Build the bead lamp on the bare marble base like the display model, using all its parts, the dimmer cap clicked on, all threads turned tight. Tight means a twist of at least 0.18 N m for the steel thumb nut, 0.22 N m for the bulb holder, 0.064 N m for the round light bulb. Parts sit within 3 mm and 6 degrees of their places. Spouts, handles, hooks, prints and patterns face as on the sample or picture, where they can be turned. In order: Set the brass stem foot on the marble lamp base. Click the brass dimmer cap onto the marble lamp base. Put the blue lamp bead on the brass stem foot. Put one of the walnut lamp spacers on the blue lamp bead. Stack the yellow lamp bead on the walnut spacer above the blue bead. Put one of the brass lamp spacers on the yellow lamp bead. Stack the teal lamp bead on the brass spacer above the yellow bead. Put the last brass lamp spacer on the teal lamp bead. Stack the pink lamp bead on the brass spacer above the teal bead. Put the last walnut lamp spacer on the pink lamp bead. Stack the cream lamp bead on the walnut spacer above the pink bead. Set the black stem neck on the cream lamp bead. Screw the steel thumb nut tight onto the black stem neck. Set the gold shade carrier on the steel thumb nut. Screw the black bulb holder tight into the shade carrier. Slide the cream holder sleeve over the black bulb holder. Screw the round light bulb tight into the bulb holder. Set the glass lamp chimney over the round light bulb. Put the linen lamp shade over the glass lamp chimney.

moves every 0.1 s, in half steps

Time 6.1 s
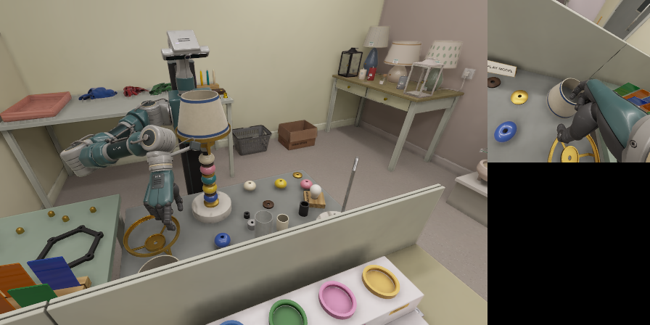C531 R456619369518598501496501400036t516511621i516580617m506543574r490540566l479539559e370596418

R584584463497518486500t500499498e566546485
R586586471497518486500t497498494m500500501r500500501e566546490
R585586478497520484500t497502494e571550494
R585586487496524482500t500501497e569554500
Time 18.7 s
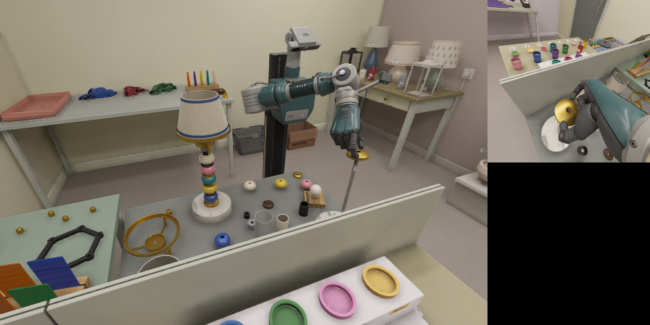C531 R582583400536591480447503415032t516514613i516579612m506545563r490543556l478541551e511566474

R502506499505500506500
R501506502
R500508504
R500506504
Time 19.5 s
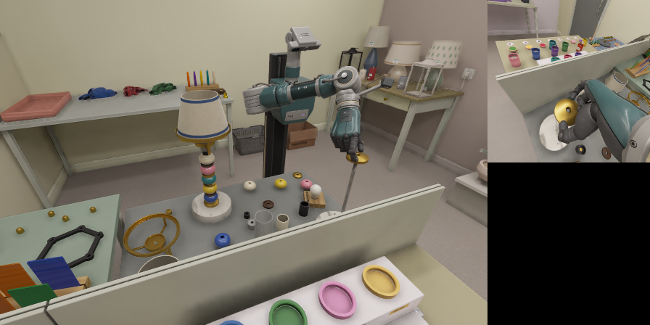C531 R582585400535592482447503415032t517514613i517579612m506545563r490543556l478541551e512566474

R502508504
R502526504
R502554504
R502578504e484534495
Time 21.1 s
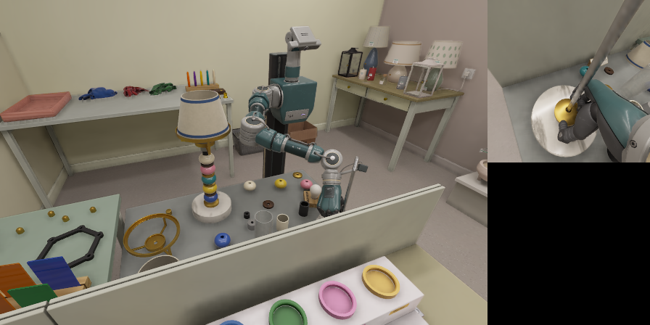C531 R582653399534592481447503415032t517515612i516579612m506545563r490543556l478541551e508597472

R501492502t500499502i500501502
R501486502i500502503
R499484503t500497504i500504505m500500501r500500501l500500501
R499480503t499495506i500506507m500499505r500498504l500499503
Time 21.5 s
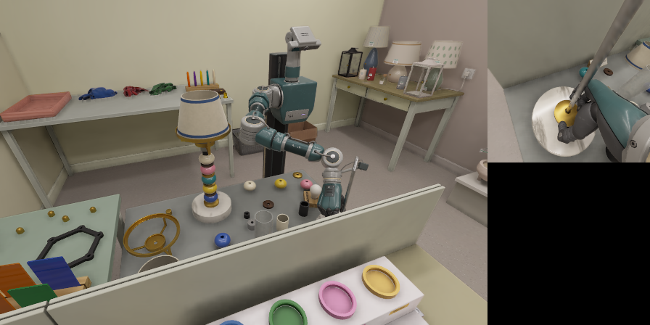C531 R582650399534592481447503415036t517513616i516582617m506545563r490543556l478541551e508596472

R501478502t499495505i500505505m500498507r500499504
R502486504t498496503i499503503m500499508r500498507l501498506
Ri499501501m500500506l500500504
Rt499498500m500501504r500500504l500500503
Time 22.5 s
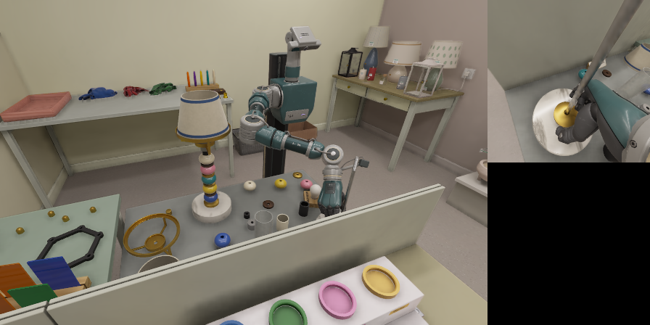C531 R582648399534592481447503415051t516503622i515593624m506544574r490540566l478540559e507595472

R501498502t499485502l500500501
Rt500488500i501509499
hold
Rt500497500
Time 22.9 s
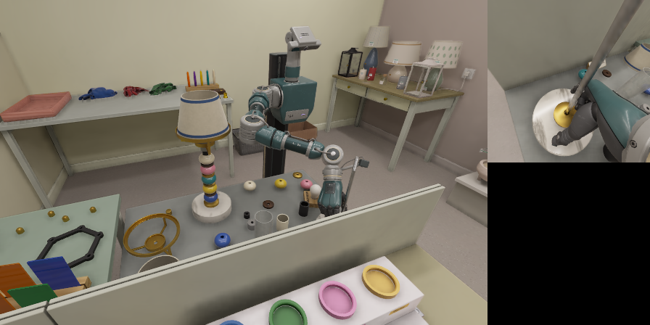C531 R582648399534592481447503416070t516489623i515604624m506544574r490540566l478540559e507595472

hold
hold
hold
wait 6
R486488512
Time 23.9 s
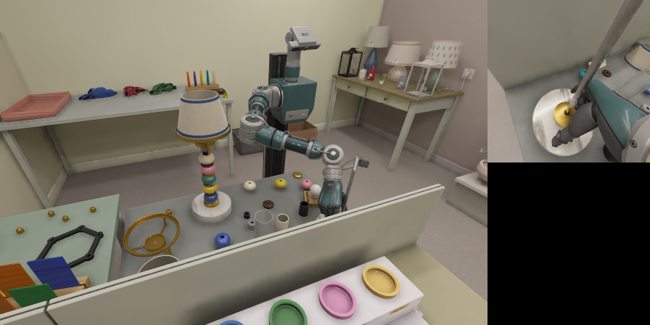C531 R582648399534592481447503415071t515488623i516605623m506544574r490540566l478540560e507595472

R469476522500498500500t500502501i499491502
R442462537500496500500t500508501i499484502
R423458551501492502500t500511501i500482502e410478526
R404458563502488504500t500513501i500486501e388474539
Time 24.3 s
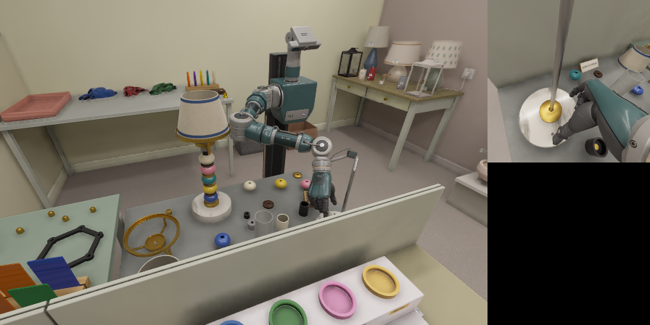C531 R574643405534592482448502414062t515491624i515594625m506544574r490540566l478540560e494592475

R394462570502486504500i500488500e380476555
R387468573502488504500t500505499i500489500
R387466573502488504500t500503498i500489500
R385476574503488505500t500508499i500495500
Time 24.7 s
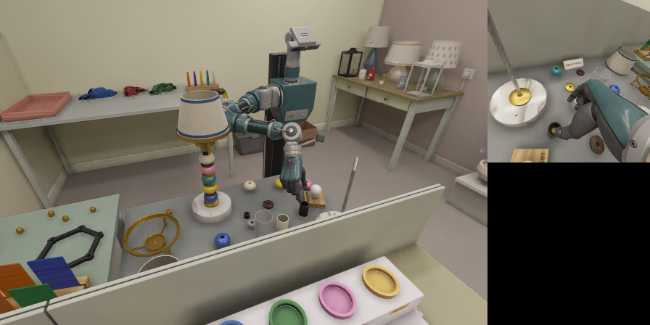C531 R549634421534593485457502410041t515504625i515577626m506544574r490540566l478540560e469588489

R385480574503490505500t500511500i500496500
R385486574502494504500t500512500
R383490575502496504500t500511500
R382498573503500505500t500507499i501490498m500500499l501500499
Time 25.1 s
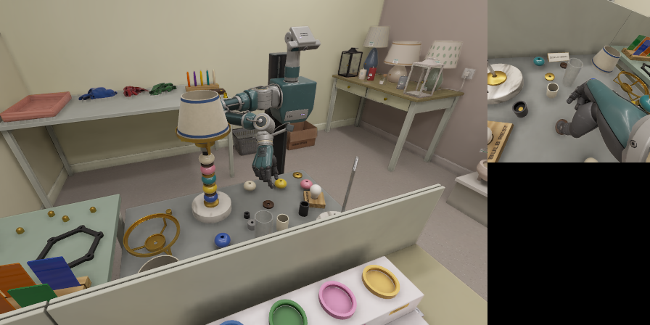C531 R527632434532594488461501408028t515515624i515573626m506544574r490540566l478540560e449588511

R384504572503504505500t499500500i500499500m501500500l501500500
R383514571503508505500t500502500m500500501
R381520565503514505500t500511498i500493498m500500499r500500499l500500499
R379526557503518505500t500503500i499502500m499500500r500500501l500499500
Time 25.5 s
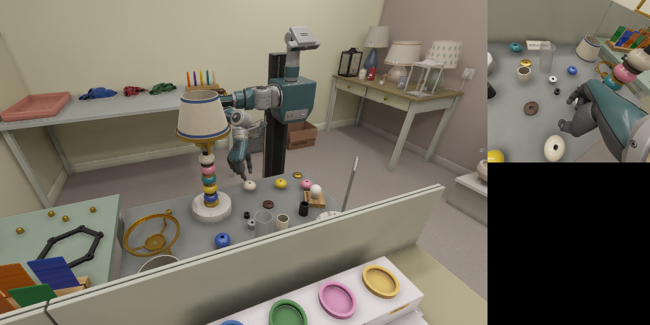C531 R499634450527595487456501410020t515521624i515570625m506544574r490540566l479540559e439588539

R377532549503520505500
R374534533503520505500m500500501r500500501l500500501
R371534514503520505500
R370530490503516505500e499520538
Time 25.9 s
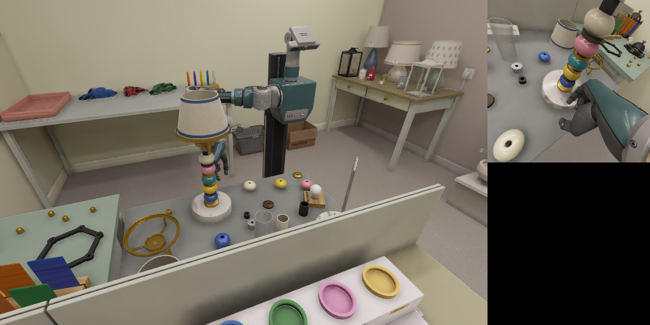C531 R473641457522596486444501417021t515522624i515572625m506543574r490540566l479539560e437585558

R371524470501512506500e499524512
R377516449501504506500e499514480
R383512435504500507500e499498453
R390508420504496507500e501500433
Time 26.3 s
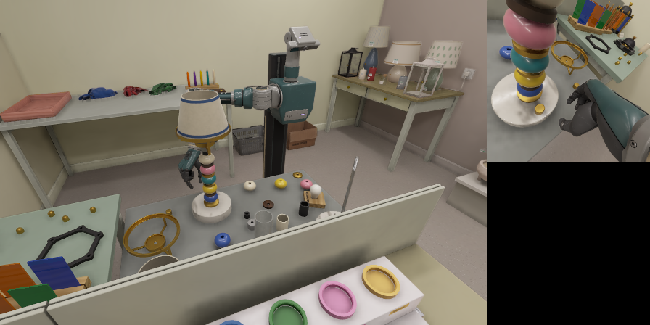C531 R446646448518597487440500420021t515522624i515572625m506543574r490540566l479539560e437589556

R396506415503492505500e503500420
R408510418501490506500e508502416
R425514425500492504500
R452520443500494504500
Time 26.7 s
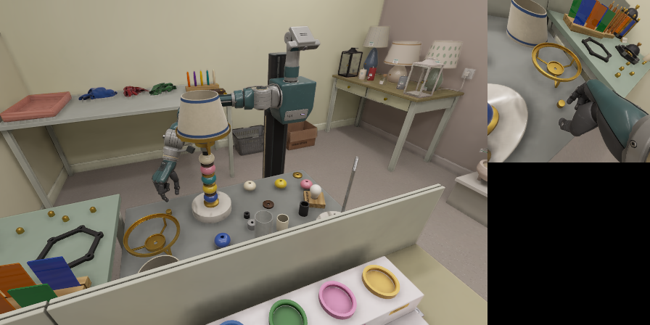C531 R426648432516598489445500417021t515522624i515572625m506543574r490540566l479539560e438589540

R478524464499496503500
R495516485
hold
R503498501
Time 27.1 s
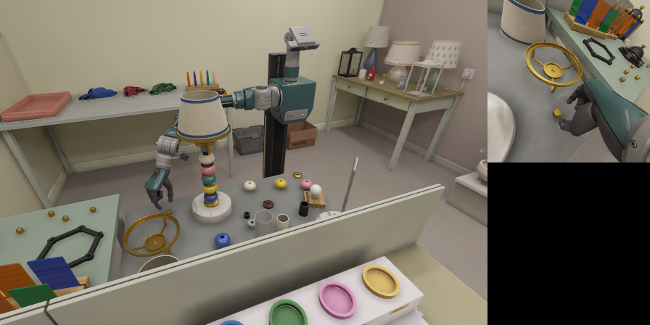C531 R422652427515598489446499416021t515522624i515572625m506543574r490540566l479539560e440589534

hold
R504502500
R508516498
R512530497t500503500i500497500
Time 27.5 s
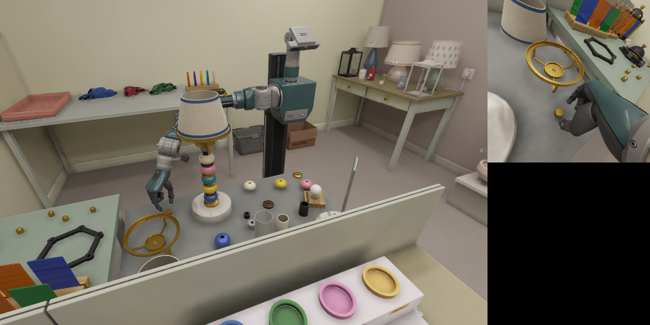C531 R423654426515598489446499416021t515522624i515572625m506543574r490540566l479539560e440589533

R512536497t500505500i500495500
R510534497i500495500
R506520499t500504500i500495500
R504506503t500504500i500495500
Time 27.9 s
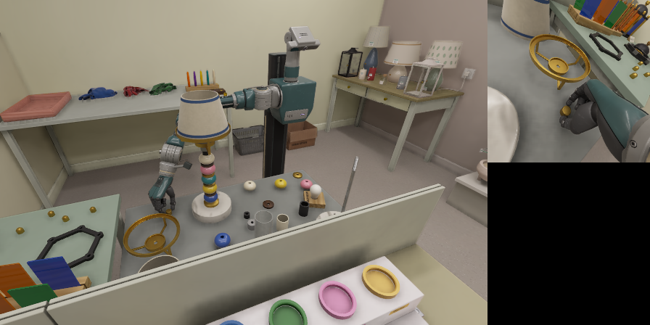C531 R425660425515598489446499416013t515527624i515567626m506543574r490540566l479539560e441589531

Ri500495500
Rt500504500i501494500
Rt500504500i501494500
Rt500501500i500497499
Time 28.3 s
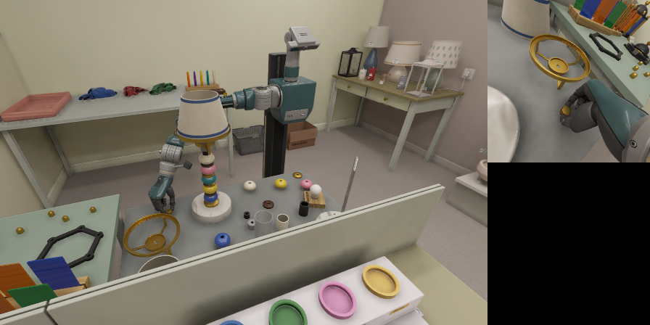C531 R425660425515598489446499416009t515529625i516563626m506543574r490540566l479539560e441589531

Rt501507498i501492497m500500498r500500498l500500499
Rt501513496i502488495m500500497r500500497l500500497
R504496503t501515495i502487495l501500497
R506482508i502487496m500500497r500500497
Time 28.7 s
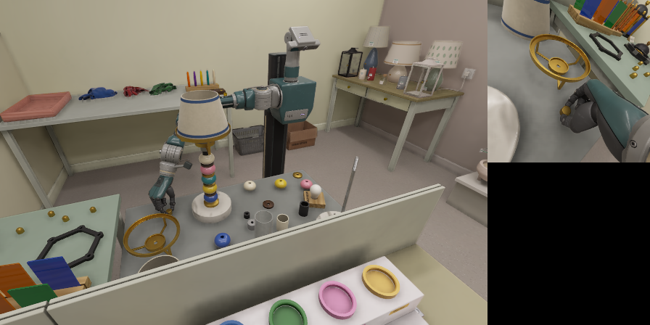C531 R425660425515598489446499416007t515530624i516562625m506544572r490540564l479539557e441589531

R512464516m500500497r500500497l501501498
R527450538m500500497l500500498
R549448559500498500500m500500497r500500497l500500498
R569450577i502486495m500500497l500500498e485498583
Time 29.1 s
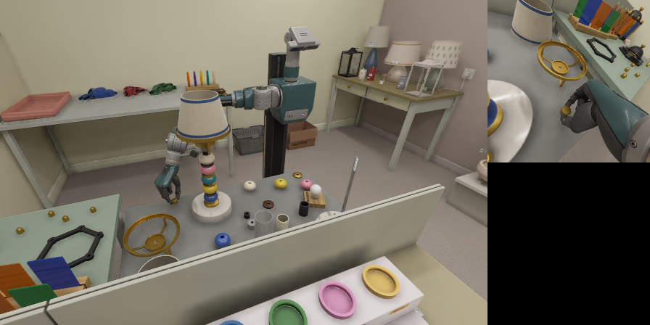C531 R432650434515598489447499415007t515531624i516562625m506544568r491540560l479540555e438588540

R585456583500498500500t502513496m500500497r499500497l500501498e488500584
R600466580e492502571
R609474571i502486496m500500497r500501498l500501498e498500555
R619482557e500500527
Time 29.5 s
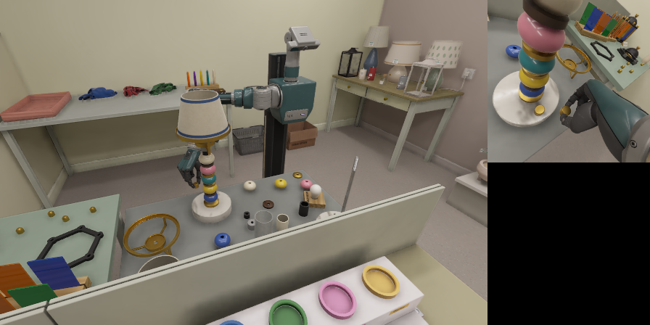C531 R452644450514598489447498415007t516530624i515562625m507544565r490541558l478541552e437588556

R625484541
R632488524t501514496m500501498r500501499l500501499
R634492510502502499500
R634496497502504499500
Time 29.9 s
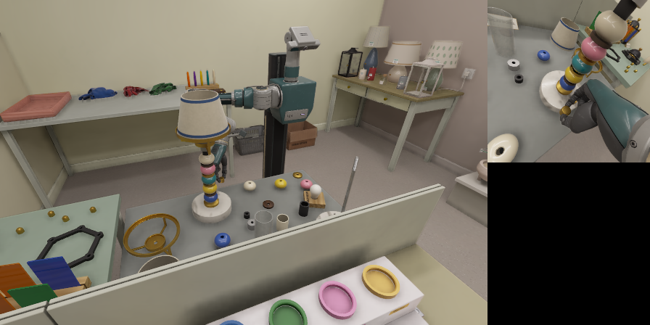C531 R479641454515598489446499416007t516530624i515562625m507545562r490542557l478542551e437588551

R632496488502504499500r499501499
R631498480502504499500
R631498476500506500500
R629498468500508500500
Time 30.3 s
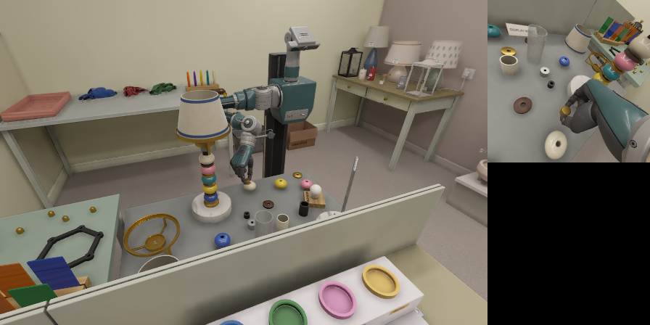C531 R506641449514598489443499418008t516530624i515562625m507545562r490542556l478542551e443589525

R627498464500510500500
R626498461500510500500
R625498459499510498500e596490377
R624496457499512498500
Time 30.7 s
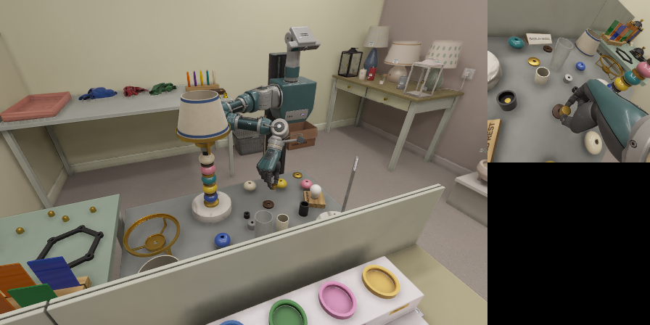C531 R531641440514598488437500423008t516530624i515562625m507545562r490542556l478542551e460590497

R622494454500514500500
R623500451500514500500
R621500447500514500500
R619498448499516498500e629500441
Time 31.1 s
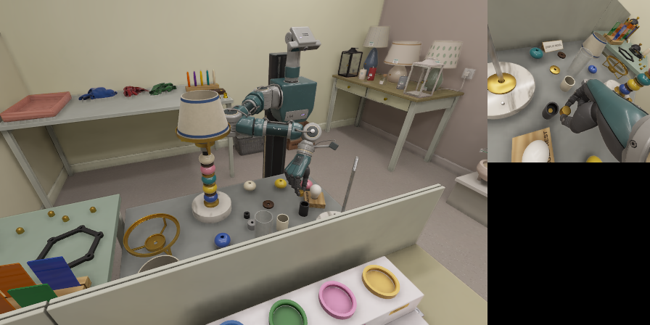C531 R553641431513598487430500429008t516530624i515562625m507545562r490542556l478542551e486590479

R618500449499516498500
R605502451498514501500
R588506457498512501500
R564508466497508499500
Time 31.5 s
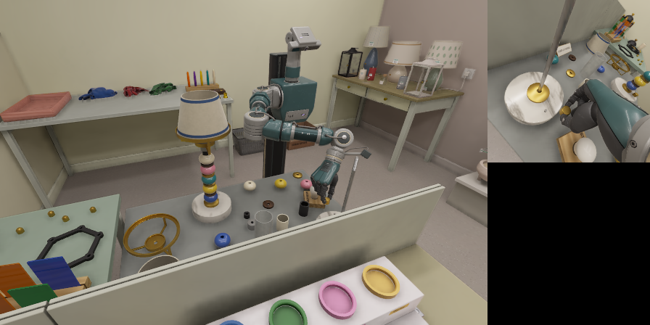C531 R577642419511598486422500437008t516530624i515562625m507545562r490542556l478542551e511591471

R540510478499506498500
R519506489
hold
hold
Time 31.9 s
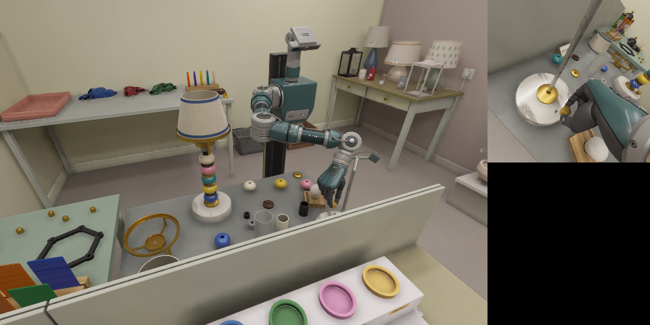C531 R580643417512598486421501439008t516530624i515562625m507545562r490542556l478542551e518592471

hold
R505504496498500501500
R506510490
R510516488
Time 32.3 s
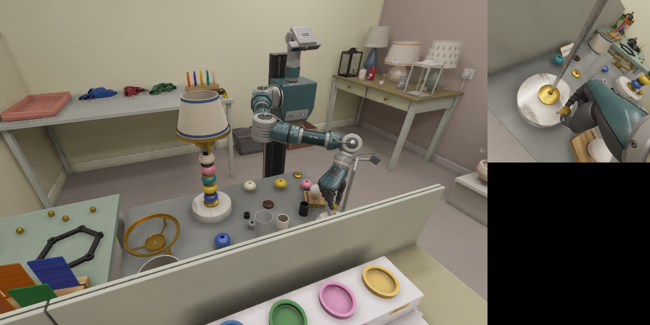C531 R581645415511598485421500439008t516530624i515562625m507545562r490542556l478542551e519592471

R508516489498500501500
R505516496
R502516499
R501514502
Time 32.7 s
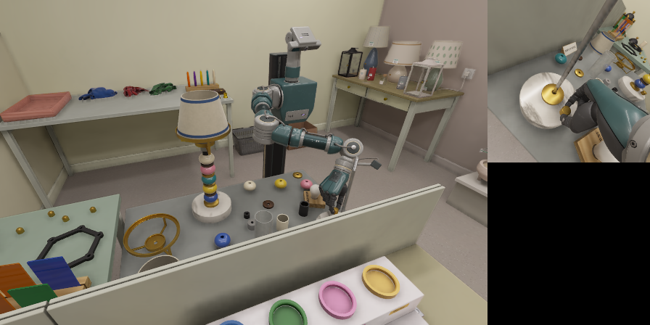C531 R582648414511598485421499439008t516530624i515562625m507545562r490542556l478542551e521594471

R501512502
R501510502e504500500
R501508502t500510498i502489497
Rt500504499i501496499
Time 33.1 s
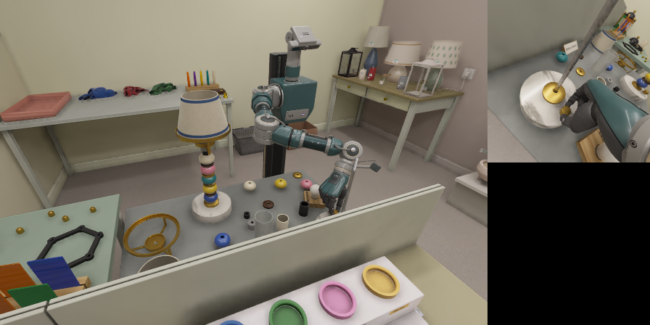C531 R582650413511598485421499439008t515530624i515562626m507545562r490542556l478542551e522595471

Rt500499500i500501500
Rt500499500
Rt500499500i499502500
R502500504t500498500i499502500
Rt500495500i500507500m500500502r500499501l500499501
Rt500495500i500505500r500497503l500500503
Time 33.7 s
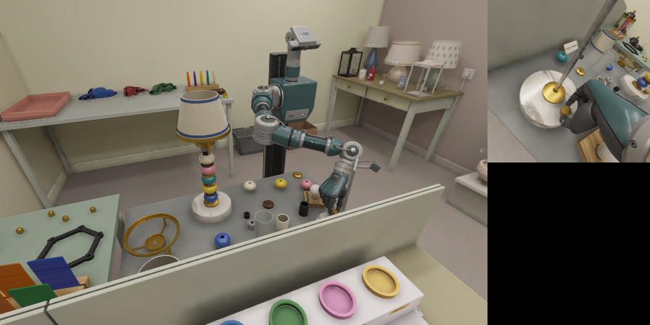C531 R582651414511598485421499439012t515527624i515565626m507545562r490542556l478542551e522595471

Rt500498500m500500505r500498506l500499504
Rm500500506l501497504
Rm500500506l501498505
Rr500500502l501499503
